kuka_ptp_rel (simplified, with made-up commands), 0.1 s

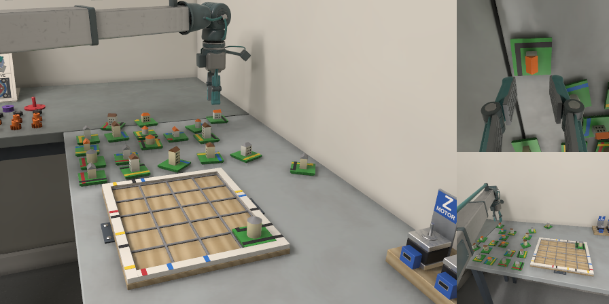R joints -20 91 234 234 0 -91 23, 924 310 73, 0 0 -100, -7 -100 0, 36. Torso joints 594. Base. Camera 522 -851 404, 34 86 -38, 93 -35 2

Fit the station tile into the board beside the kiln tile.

PTP_REL {A1 0.04, A2 -0.25, A3 0.7, A4 0.7, A5 -0.01, A6 0.25, A7 -0.04}
